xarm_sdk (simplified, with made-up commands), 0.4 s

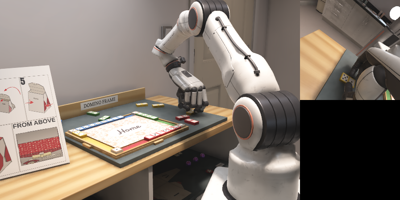R 361 -497 21, 0 0 -100, -94 35 0, 8, tips 24 45 155, 25 86 157, 9 61 106, -14 57 94, -31 55 85. Base. Camera 50 648 372, 39 -89 -24, -92 -40 -2
arm.set_servo_cartesian([361.0, -497.2, 21.3, -179.8, -0.1, -110.6])
arm.set_gripper_position(47)
arm.move_thumb(24.4, 44.8, 155.4)
arm.move_index(25.0, 85.9, 157.4)
arm.move_middle(8.9, 61.4, 105.5)
arm.move_ring(-13.9, 57.3, 93.8)
arm.move_little(-30.5, 55.3, 84.6)
base.move(0.0, 0.0, 0.0)

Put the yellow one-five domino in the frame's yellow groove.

arm.set_servo_cartesian([360.4, -496.8, 26.7, -179.8, -0.1, -110.6])
arm.set_gripper_position(0)
arm.move_thumb(25.4, 49.4, 152.1)
arm.move_index(26.1, 79.6, 154.1)
arm.move_middle(8.9, 61.4, 99.1)
arm.move_ring(-13.9, 57.3, 88.4)
arm.move_little(-29.0, 56.6, 79.4)
